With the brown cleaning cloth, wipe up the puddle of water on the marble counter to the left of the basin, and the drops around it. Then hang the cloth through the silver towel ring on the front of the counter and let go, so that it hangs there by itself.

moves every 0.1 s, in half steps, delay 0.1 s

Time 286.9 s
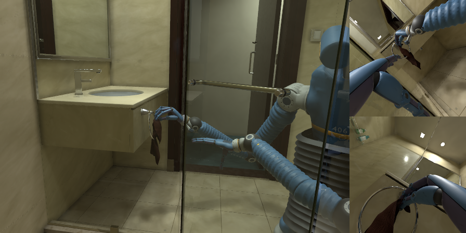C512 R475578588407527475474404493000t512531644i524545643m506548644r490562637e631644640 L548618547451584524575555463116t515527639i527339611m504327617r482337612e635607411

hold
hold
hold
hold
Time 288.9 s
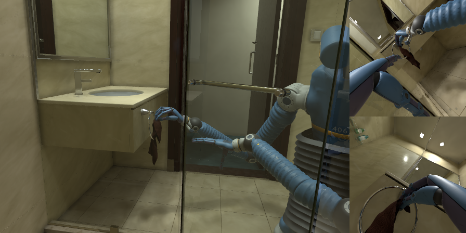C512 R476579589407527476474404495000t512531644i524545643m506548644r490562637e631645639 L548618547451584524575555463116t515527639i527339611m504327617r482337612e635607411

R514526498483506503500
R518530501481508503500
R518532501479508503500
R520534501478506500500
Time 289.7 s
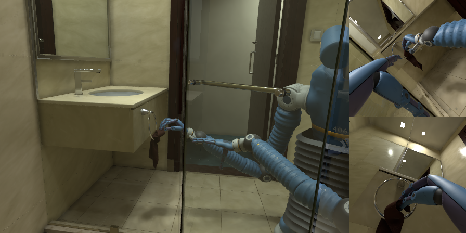C512 R483594589405518474475407526000t512531644i523545643m506548644r490562637e645662606 L548618547451584524575555463116t515527639i527339611m504327617r482337612e635607411

R514536502472498497500
R508536503470496497500
R501534504470494497500
R495536505470490497500
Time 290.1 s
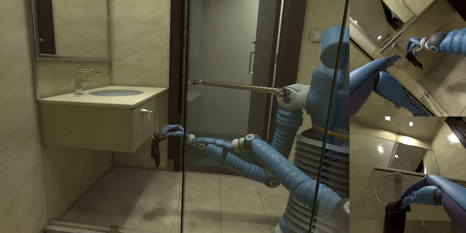C512 R485602589406513468473415545000t512531644i523545643m506548645r490562637e651666595 L548618547451584524575555463116t515527639i527339611m504327617r482337612e635607411

R491534505470490495500
R485534506472490495500
R481532503472488495500
R477530504477486492500
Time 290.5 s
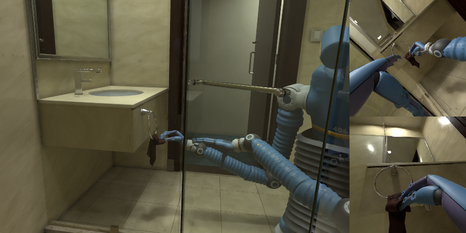C512 R483610590409508459467427560000t511531644i523544643m506548645r490562637e652666592 L548618547451584524575555463116t515527639i527339611m504327617r482337612e635607411

R477524504482486489500
R477518502483488491500
R480516501487490492500
R484510501491492494500
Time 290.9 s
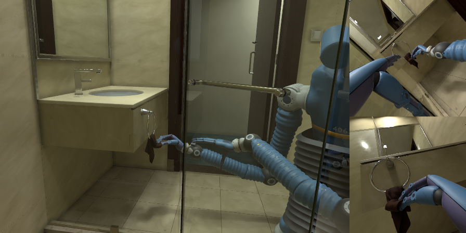C512 R478616590414507449456439566000t511531644i523544643m506548644r490562637e649664599 L548618547451584524575555463116t515527639i527339611m504327617r482337612e635607411

R489506502493494495500
R496500501496496497500
hold
hold
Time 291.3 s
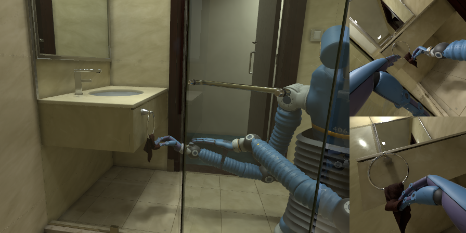C512 R476617590416507446452443566000t511531644i523544643m506548644r490562637e647663605 L548618547451584524575555463116t515527639i527339611m504327617r482337612e635607411

hold
hold
hold
hold
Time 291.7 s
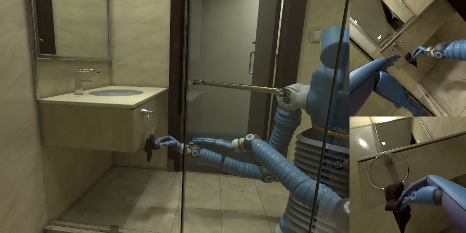C512 R476617590416507446452443566000t511531644i523544643m506548644r490562637e647663605 L548618547451584524575555463116t515527639i527339611m504327617r482337612e635607411

hold
hold
hold
hold
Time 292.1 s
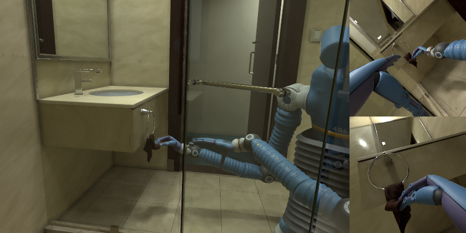C512 R476617590416507446452443566000t511531644i523544643m506548644r490562637e647663605 L548618547451584524575555463116t515527639i527339611m504327617r482337612e635607411

hold
hold
hold
hold
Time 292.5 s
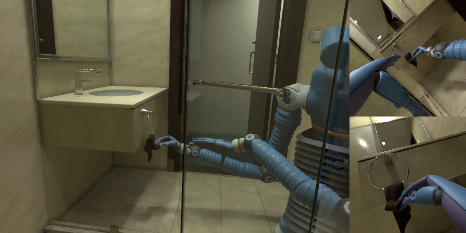C512 R476617590416507446452443566000t511531644i523544643m506548644r490562637e647663605 L548618547451584524575555463116t515527639i527339611m504327617r482337612e635607411

hold
hold
hold
R500500500
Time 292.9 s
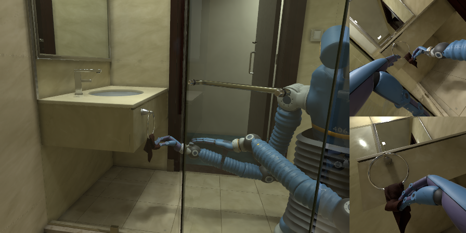C512 R476617590416507446452443566000t511531644i523544643m506548644r490562637e647663605 L548618547451584524575555463116t515527639i527339611m504327617r482337612e635607411

R498504500500498500500
R498510498
R498512498500498500500
R498514498500498500500
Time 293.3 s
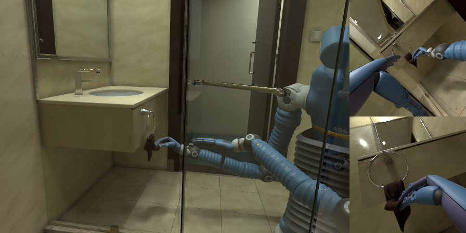C512 R475620589417507445451443566000t511531644i523544643m506548644r490562637e647662607 L548618547451584524575555463116t515527639i527339611m504327617r482337612e635607411

R500512500500498500500
R500510500500498500500
R498510500500498500500
R498508498500498500500
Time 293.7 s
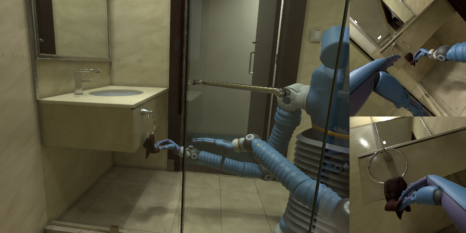C512 R475624589418507443450443565000t511531644i523544643m506548644r490562637e647661610 L548618547451584524575555463116t515527639i527339611m504327617r482337612e635607411

R500506498
hold
hold
hold
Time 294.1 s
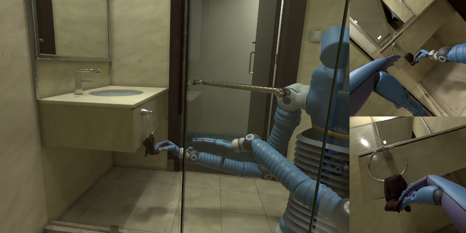C512 R474625589418507443450443565000t511531644i523544643m506548644r490562637e647661610 L548618547451584524575555463116t515527639i527339611m504327617r482337612e635607411

hold
hold
hold
R500490500498500500500
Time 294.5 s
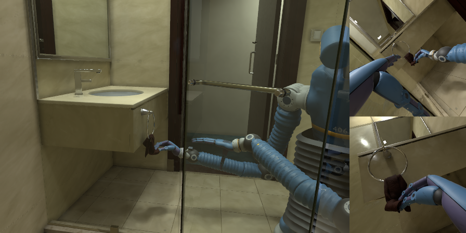C512 R474625589418507443450443565000t511531644i523544643m506548644r490562637e647661611 L548618547451584524575555463116t515527639i527339611m504327617r482337612e635607411

R500486500
R500480500496500499500
R498478500496500497500
R498478500496500497500
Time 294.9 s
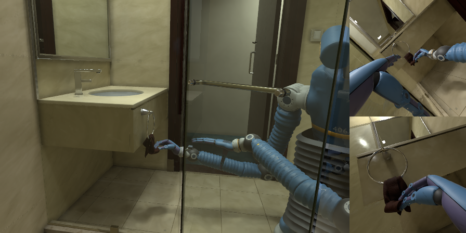C512 R474623589418507443449445566000t511531644i523544643m506548644r490562637e647661609 L548618547451584524575555463116t515527639i527339611m504327617r482337612e635607411

R498480502496500497500
R500482502
R500486500498500500500
R502490500
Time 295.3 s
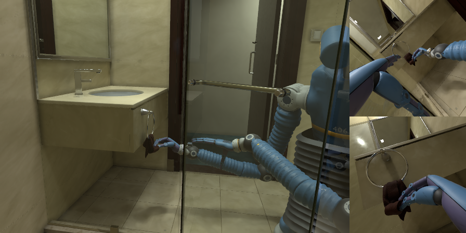C512 R473620589418507443448447567000t511531644i523544643m506548644r490562637e645662607 L548618547451584524575555463116t515527639i527339611m504327617r482337612e635607411

hold
hold
hold
hold
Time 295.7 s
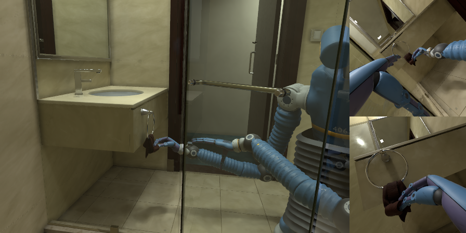C512 R473619590418507443448447567000t511531644i523544643m506548644r490562637e645662607 L548618547451584524575555463116t515527639i527339611m504327617r482337612e635607411

hold
hold
hold
R500496498
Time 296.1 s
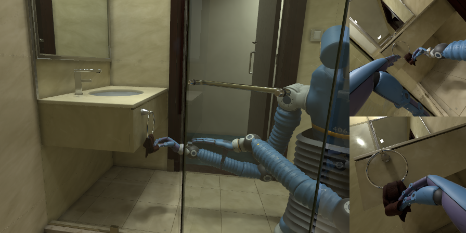C512 R473619590418507443448447567000t511531644i523544643m506548644r490562637e645662607 L548618547451584524575555463116t515527639i527339611m504327617r482337612e635607411

R502500498498500498500
R504504499496500497500
R506506499496500497500
R506504499496500497500
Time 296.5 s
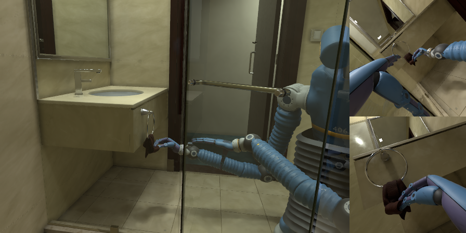C512 R474620589418507443448449568000t511531644i523544643m506548644r490562637e646662606 L548618547451584524575555463116t515527639i527339611m504327617r482337612e635607411

R504500499
R502498498
hold
hold
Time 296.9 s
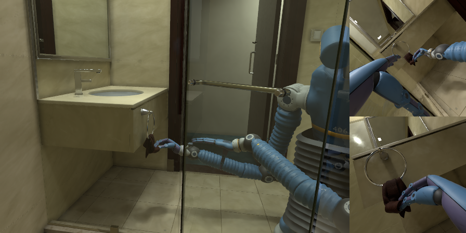C512 R474621589419507442447450569000t511531644i523544643m506548644r490562637e646663605 L548618547451584524575555463116t515527639i527339611m504327617r482337612e635607411

Rt501493501i500504501m500504500r500506500
Rt500488501
Rt501495502i500504500m500504500r500506500
Rt500494501i499504500m500504499r500504500
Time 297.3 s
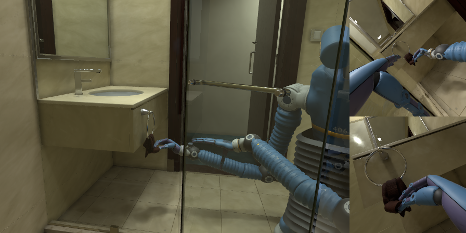C512 R474621589419507442447450569012t512522645i523548644m506552644r490568637e646663605 L548618547451584524575555463116t515527639i527339611m504327617r482337612e635607411

Rt499494501i499504500m500504499
Rt499492501i499504500m500504499
Rt499492500i500504500m500504499
Rt498490500i500504500m500504499
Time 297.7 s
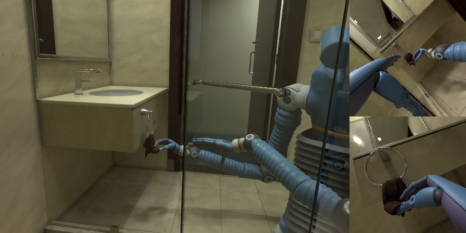C512 R474621589419507442447450569022t511517646i522552643m506556643r490571637e646663605 L548618547451584524575555463116t515527639i527339611m504327617r482337612e635607411

Rt498488499i500504500m500504499
Rt498489499i500504500m500503500
Rt498487498i500504500
Rt498487498i501504500
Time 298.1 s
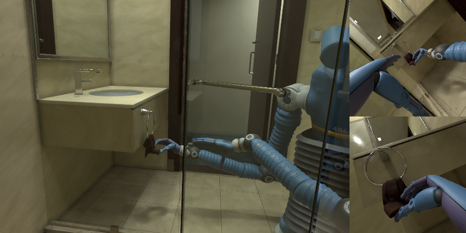C512 R474621589419507442447450569040t509504645i522557643m506560642r490571637e646663605 L548618547451584524575555463116t515527639i527339611m504327617r482337612e635607411

Rt499489498i501504500
Ri501503499
Ri500501499
hold
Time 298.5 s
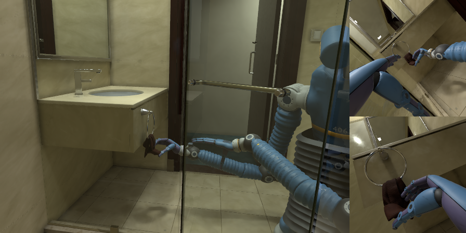C512 R474621589419507442447450569055t507491643i523562643m506561642r490571637e646663605 L548618547451584524575555463116t515527639i527339611m504327617r482337612e635607411

hold
hold
hold
R506496499
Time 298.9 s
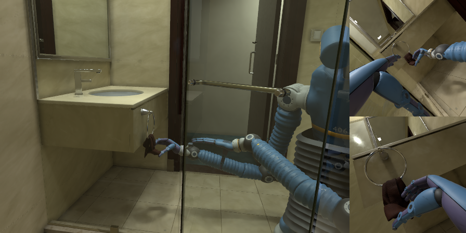C512 R474621589419507442447450569055t507491643i523561642m506561642r490571637e646663605 L548618547451584524575555463116t515527639i527339611m504327617r482337612e635607411

R512494500
R518494501
R522496500
R526498500
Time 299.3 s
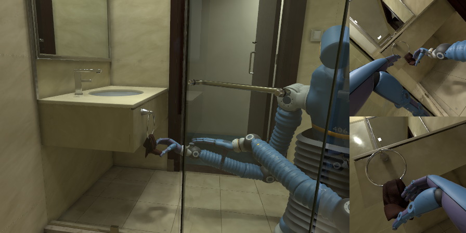C512 R478621589418507442447450569055t507491643i523561642m506561642r490571637e650663605 L548618547451584524575555463116t515527639i527339611m504327617r482337612e635607411

R528494501
R533494499
R536496500
R534496502504500503500
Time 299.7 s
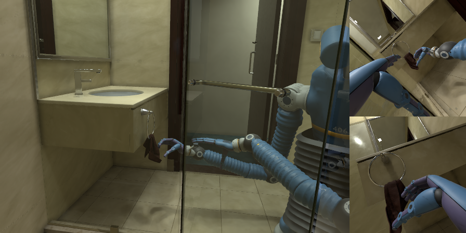C512 R484621589418507443447450569055t507491643i523561642m506561642r490571637e656663604 L548618547451584524575555463116t515527639i527339611m504327617r482337612e635607411

R520494501
hold
hold
hold
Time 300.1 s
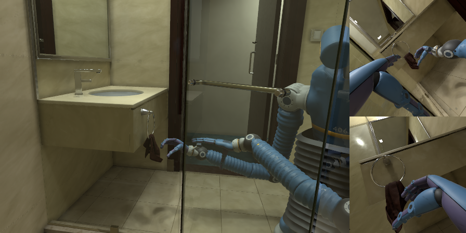C512 R487621589418507443448449568055t507491643i523561642m506561642r490571637e659663606 L548618547451584524575555463116t515527639i527339611m504327617r482337612e635607411

hold
hold
hold
hold
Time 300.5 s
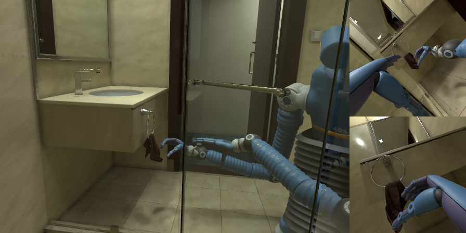C512 R487621589418507443448449568055t507491643i523561642m506561642r490571637e659663606 L548618547451584524575555463116t515527639i527339611m504327617r482337612e635607411

hold
hold
hold
hold
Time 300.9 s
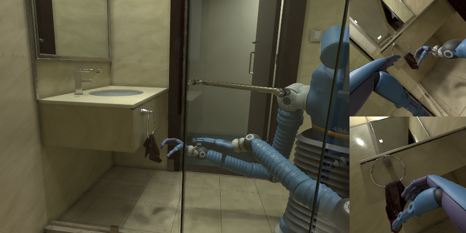C512 R487621589418507443448449568055t507491643i523561642m506561642r490571637e659663606 L548618547451584524575555463116t515527639i527339611m504327617r482337612e635607411

hold
hold
hold
hold
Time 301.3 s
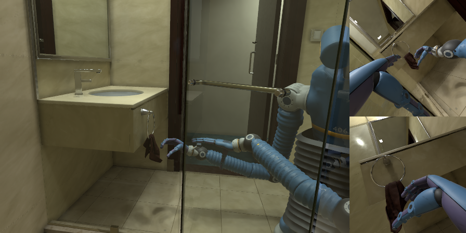C512 R487621589418507443448449568055t507491643i523561642m506561642r490571637e659663606 L548618547451584524575555463116t515527639i527339611m504327617r482337612e635607411

hold
hold
hold
hold
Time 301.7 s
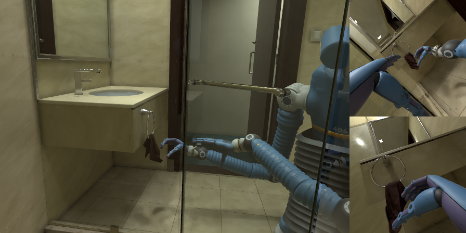C512 R487621589418507443448449568055t507491643i523561642m506561642r490571637e659663606 L548618547451584524575555463116t515527639i527339611m504327617r482337612e635607411

hold
R504496501
R508496499
R516496501
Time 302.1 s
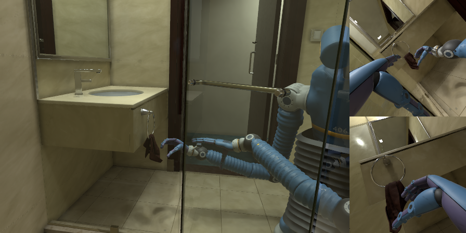C512 R487621589418507443448449568055t507491643i523561642m506561642r490571637e659663606 L548618547451584524575555463116t515527639i527339611m504327617r482337612e635607411

R522498502
R528498501
R536500500504500503500
R546500502507500505500
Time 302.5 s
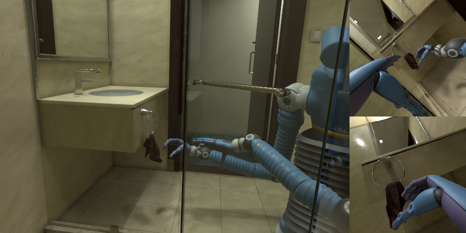C512 R492622589418507443448448568055t507491643i523561642m506561642r490571637e663663606 L548618547451584524575555463116t515527639i527339611m504327617r482337612e635607411

R556496505515500509500
R566490507520500513500
R578488509526498516500
R585488510530498517500
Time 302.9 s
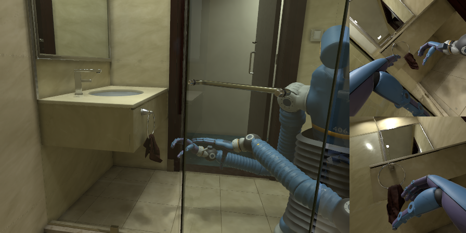C512 R504621591418508444452437561055t507491643i523561642m506561642r490571637e675659613 L548618547451584524575555463116t515527639i527339611m504327617r482337612e635607411

R585488510530498517500
R580488509527498519500
R568490507524498516500
R554490505518498513500
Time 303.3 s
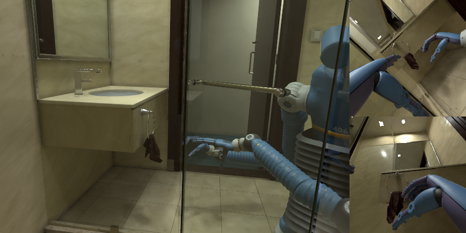C512 R522620593417510445461420545055t507491643i523561642m506561642r490571637e692649627 L548618547451584524575555463116t515527639i527339611m504327617r482337612e635607411

R540492505513498508500
R528492503509500506500
R516494503
hold
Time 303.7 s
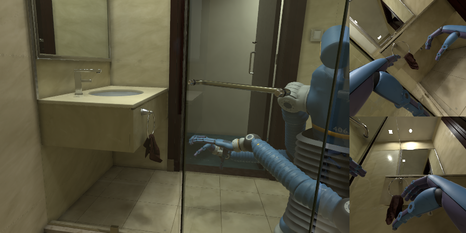C512 R529619593416510446465414537055t507491643i523561642m506561642r490571637e700643633 L548618547451584524575555463116t515527639i527339611m504327617r482337612e635607411

hold
hold
hold
Rm500501500r500501500
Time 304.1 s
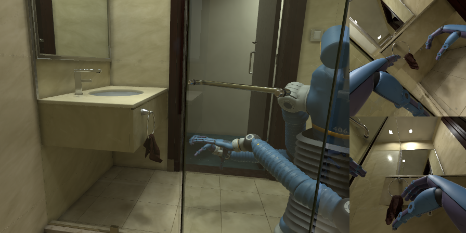C512 R530619594417510446465414537055t507491643i523561642m506561642r490571637e700643633 L548618547451584524575555463116t515527639i527339611m504327617r482337612e635607411

Rt502496499i501512502m500513502r500510502
Rt505488498i501532503m501532503r500522502
Rt508490499i500541501m500538502r500530501
Rt506486496i498529499m500536497r500523500
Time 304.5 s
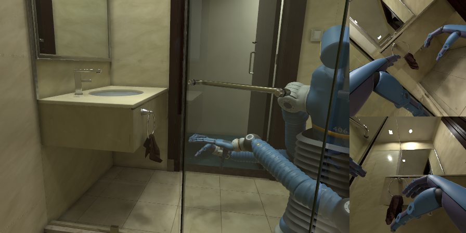C512 R530619594417510446465414537084t511484642i524583646m506583646r490587639e700643633 L548618547451584524575555463116t515527639i527339611m504327617r482337612e635607411

Ri499520497r500517499
Rr500511498
hold
hold
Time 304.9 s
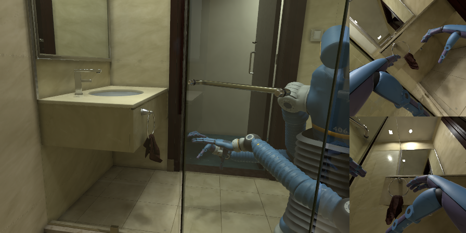C512 R530619594417510446465414537116t515473639i523610643m506611642r490610638e700643633 L548618547451584524575555463116t515527639i527339611m504327617r482337612e635607411

hold
hold
hold
hold
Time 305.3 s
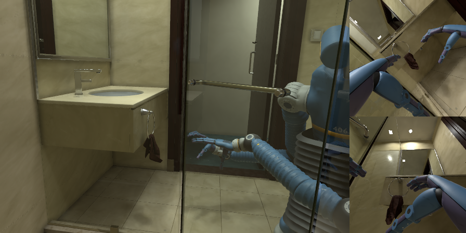C512 R530619594417510446465414537116t515473638i523611643m506611642r490612637e700643633 L548618547451584524575555463116t515527639i527339611m504327617r482337612e635607411

hold
hold
hold
hold
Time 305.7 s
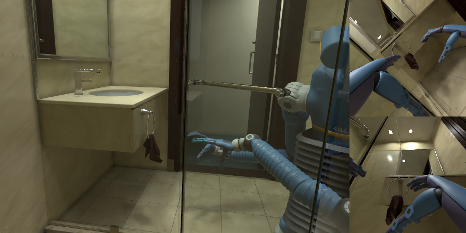C512 R530619594417510446465414537116t515473638i523611643m506611642r490612637e700643633 L548618547451584524575555463116t515527639i527339611m504327617r482337612e635607411

hold
hold
hold
hold
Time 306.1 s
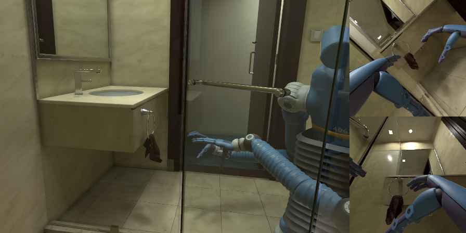C512 R530619594417510446465414537116t515473638i523611643m506611642r490612637e700643633 L548618547451584524575555463116t515527639i527339611m504327617r482337612e635607411

hold
hold
hold
hold
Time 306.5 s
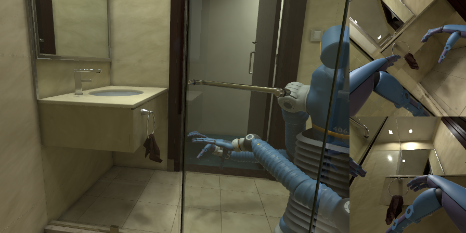C512 R530619594417510446465414537116t515473638i523611643m506611642r490612637e700643633 L548618547451584524575555463116t515527639i527339611m504327617r482337612e635607411

hold
hold
hold
hold
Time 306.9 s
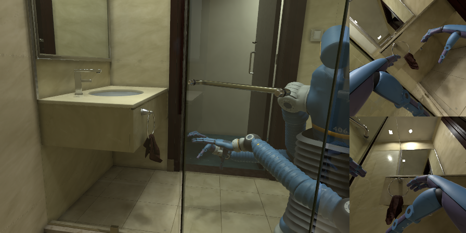C512 R530619594417510446465414537116t515473638i523611643m506611642r490612637e700643633 L548618547451584524575555463116t515527639i527339611m504327617r482337612e635607411

hold
hold
hold
hold
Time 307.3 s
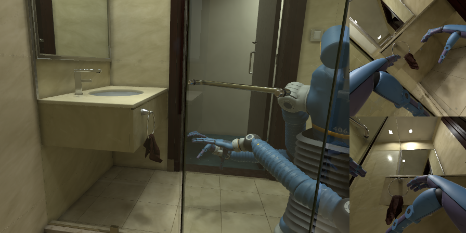C512 R530619594417510446465414537116t515473638i523611643m506611642r490612637e700643633 L548618547451584524575555463116t515527639i527339611m504327617r482337612e635607411

hold
hold
hold
hold
